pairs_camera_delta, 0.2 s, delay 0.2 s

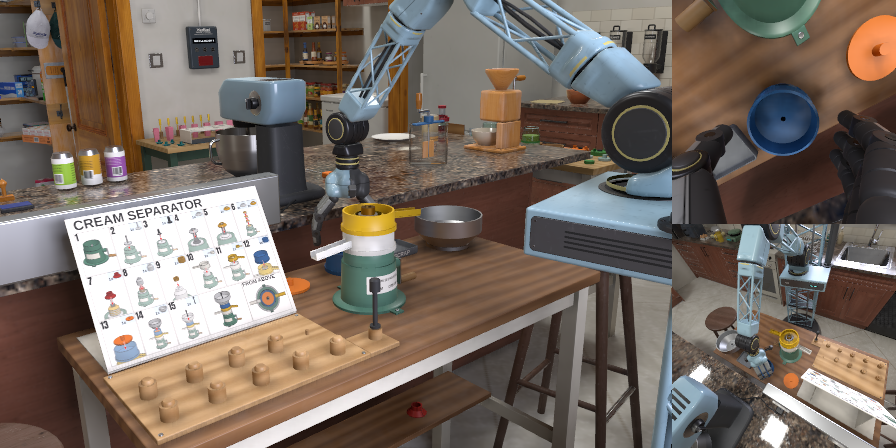R 29 26 1660, 0 96 28, -100 2 -6, 138, tips 0 -82 176, 30 79 178, 0 80 178, -30 80 178. Base. Camera 573, -3 -96 -28

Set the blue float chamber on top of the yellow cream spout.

position x=+0 y=+34 z=+10 grip=-1 thumb thumb_x=+0 thumb_y=+0 thumb_z=+0 index index_x=+0 index_y=+0 index_z=+0 middle middle_x=+0 middle_y=+1 middle_z=+0 | base forward=+0 left=+0 turn_left=+0.0
